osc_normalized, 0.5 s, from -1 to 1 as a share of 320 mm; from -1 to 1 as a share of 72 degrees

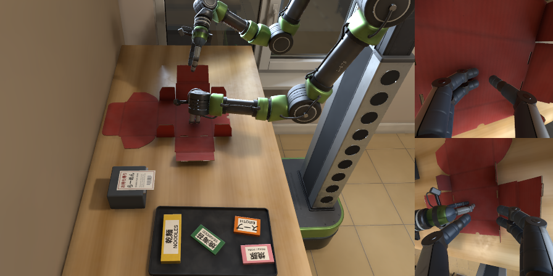R 546 -104 189, 22 26 -94, 0 -96 -27, 45, tips 0 -32 146, 12 31 147, -12 29 147. L 547 13 24, 7 -34 -94, 0 -94 34, 17, tips 0 18 145, 12 -18 147, -12 -16 146. Base. Camera 575 1018 928, -6 -69 -72, -100 5 3

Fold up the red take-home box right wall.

[0.002, 0.097, -0.049, 0.018, 0.039, 0.007, 0.62, 0.000, 0.038, 0.000, 0.000, -0.035, 0.000, 0.000, -0.033, 0.000, 0.004, 0.270, 0.183, 0.010, 0.008, 0.002, 0.42, 0.000, 0.000, 0.000, 0.000, 0.038, -0.005, 0.000, 0.081, -0.003, 0.000, 0.000, 0.000]
